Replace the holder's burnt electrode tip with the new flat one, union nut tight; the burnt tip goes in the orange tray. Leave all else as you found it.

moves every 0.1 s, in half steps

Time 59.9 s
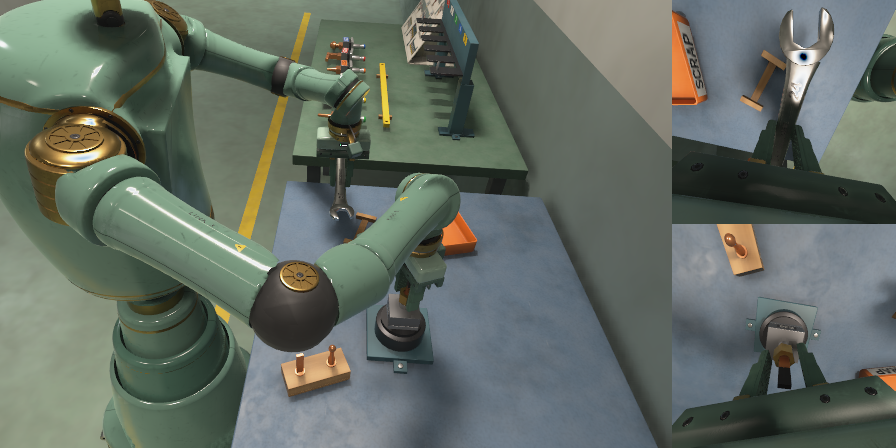C541 R538660384500600500477500597036e494596328 L510658467500600500400500500023e473622525

R498500500500624500500
R498498500500624500500
R498498500500624502500
R498500500500624502500
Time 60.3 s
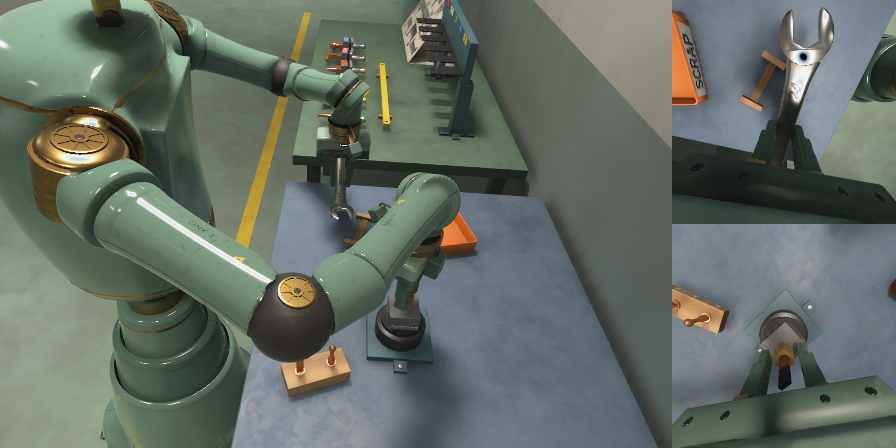C541 R538660384500600500562500578036e493601328 L510658467500600500400500500023e473622525

R500500500500624500500
R500500500500624500500
R498500498500622502500
R498500498500622502500
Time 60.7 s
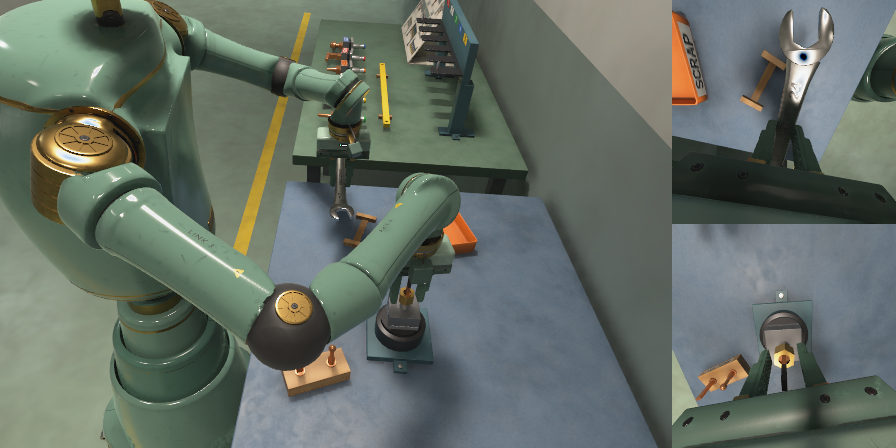C541 R538660384500600500600500501036e492606328 L510658467500600500400500500023e473622525

R500500500500624500500
R500498500500624500500
R498498500502624502500
R498500500502616502464
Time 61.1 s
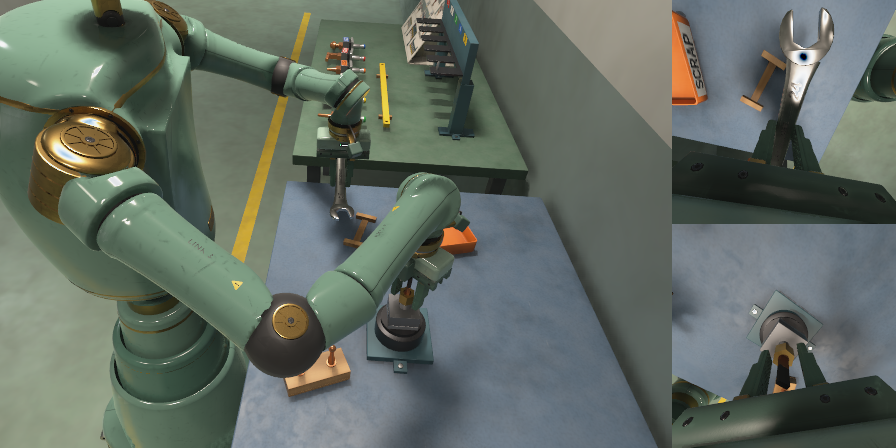C541 R538660384500600500563500422036e491612330 L510658467500600500400500500023e473622525

R498500500500574500500
hold
R500500498500504500500
R498500498500492500500
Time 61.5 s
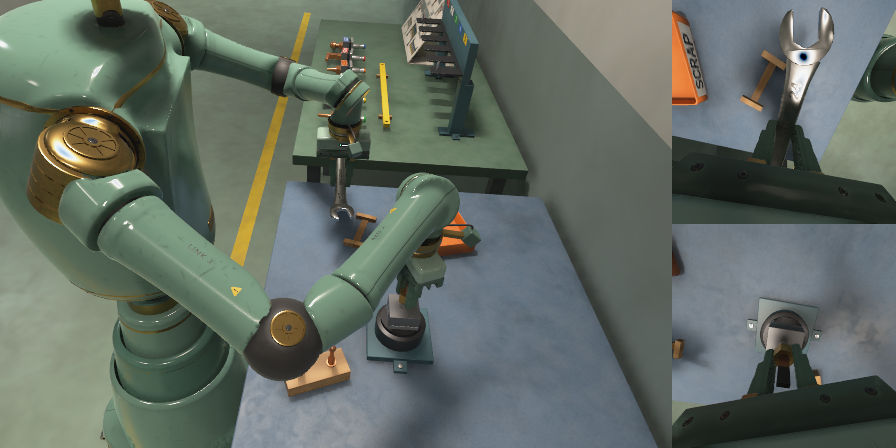C541 R538660384500600500534500406023e490614330 L510658467500600500400500500023e473622525

R498500498500450500500
R498498500500404500500
R498498500498380498500
R498498500498376498500
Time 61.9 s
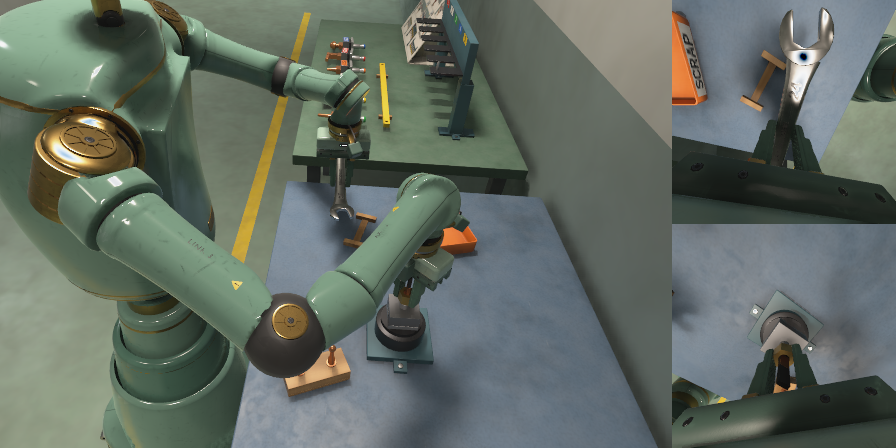C541 R538660384500600500579500438023e491610329 L510658467500600500400500500023e473622525

R498498500500374498500
R498498500500374498500
R498498500499376496500
R498498500499376496500
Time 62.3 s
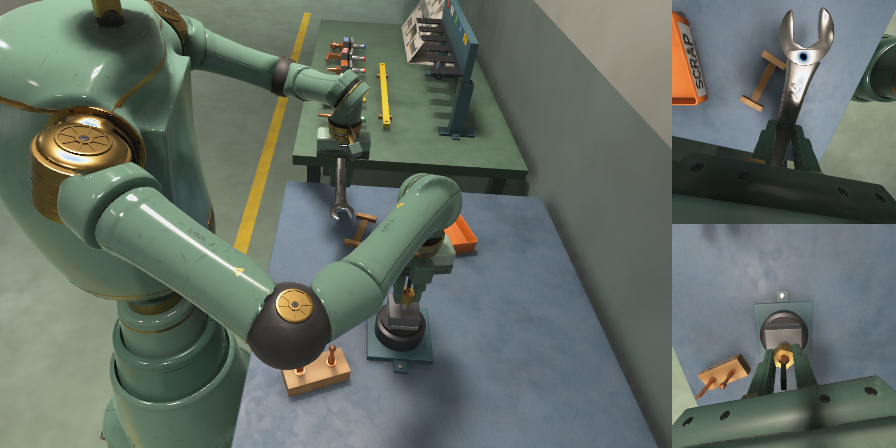C541 R538660384499600501597501524023e492604328 L510658467500600500400500500023e473622525

R498498500499376496500
R498498500499376496500
R498498500499376496500
R498498500499378496500
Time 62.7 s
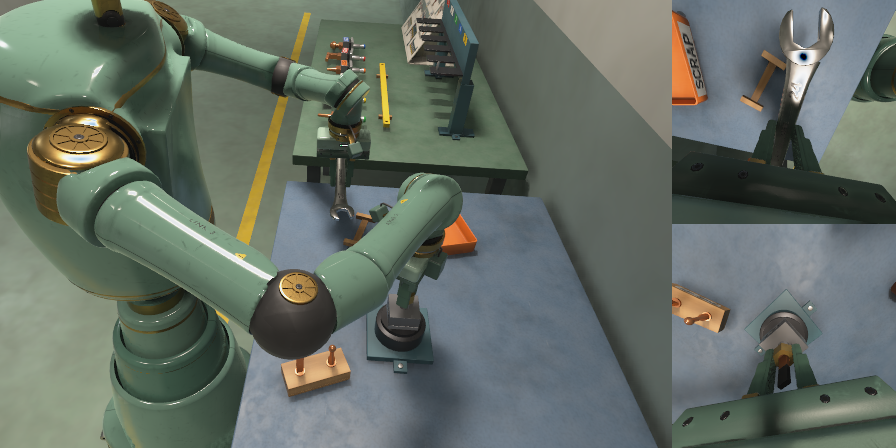C541 R538660384499600500542500591023e493599328 L510658467500600500400500500023e473622525

R498498500499376496500
R498498500501376496500
R498498500501374496500
R498498500502374498500
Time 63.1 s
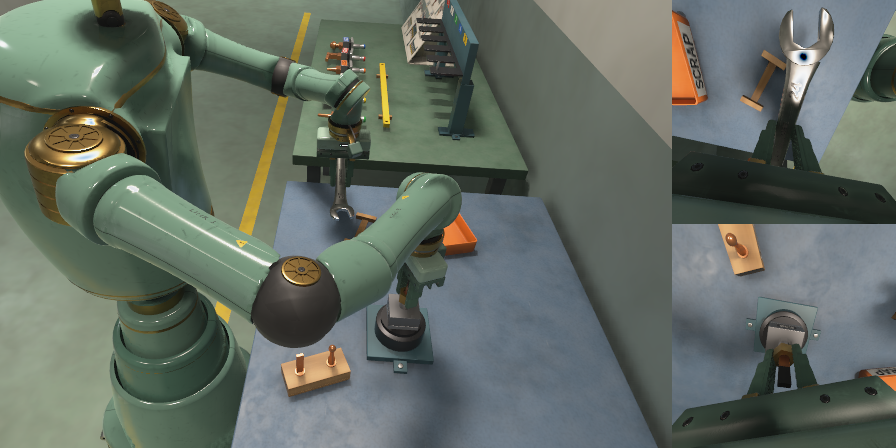C541 R538660384500600500455500589023e494594328 L510658467500600500400500500023e473622525

R498498500500376498500
R498498500500376498500
R498498500500376498500
R498498500500376498500
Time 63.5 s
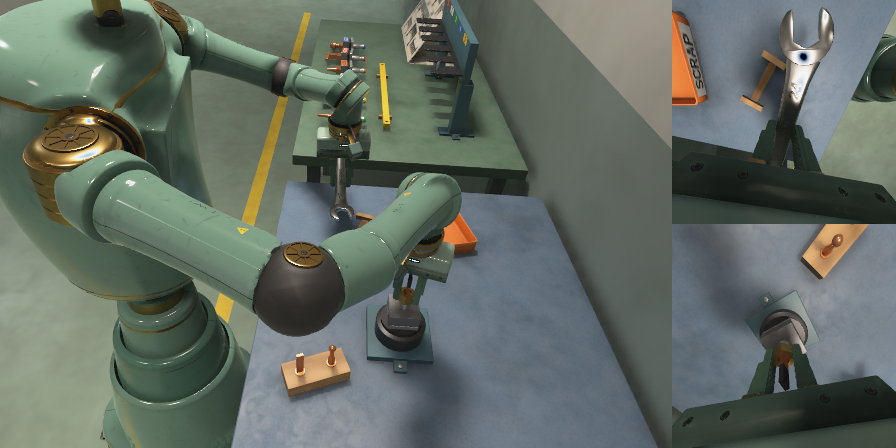C541 R538660384499600500402499521023e495590328 L510658467500600500400500500023e473622525

R498498500502376498500
R498498500502376498500
R498498500501374496500
R498498500501376496500
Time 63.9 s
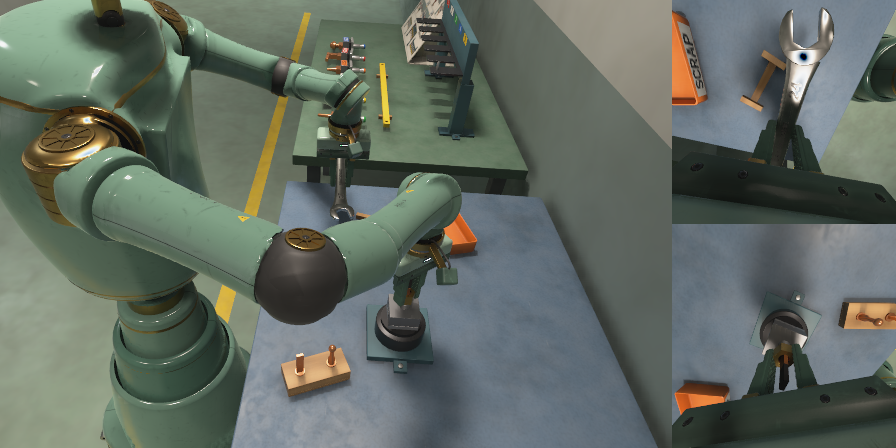C541 R538660384499600500423499436023e495586329 L510658467500600500400500500023e473622525

R498498500500376498500
R498498500500376498500
R498498500501376496500
R498498502501384496500
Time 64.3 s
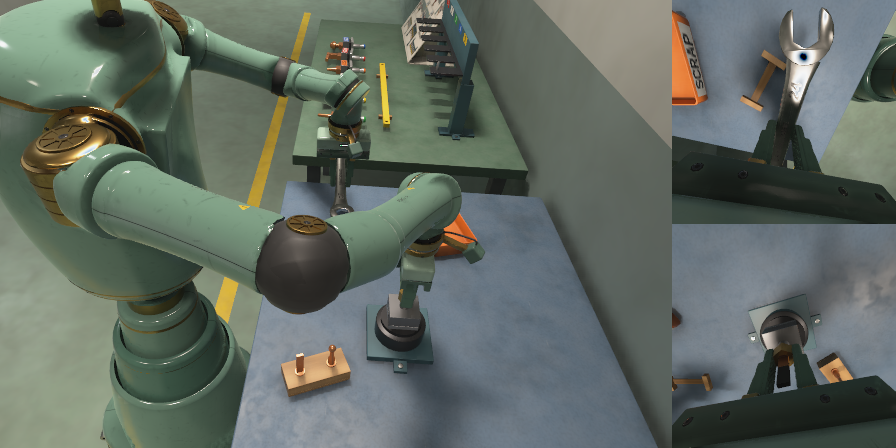C541 R538660384499600500502500400023e495583330 L510658467500600500400500500023e473622525

R498498502500426498500
R498498502500472498500
hold
hold
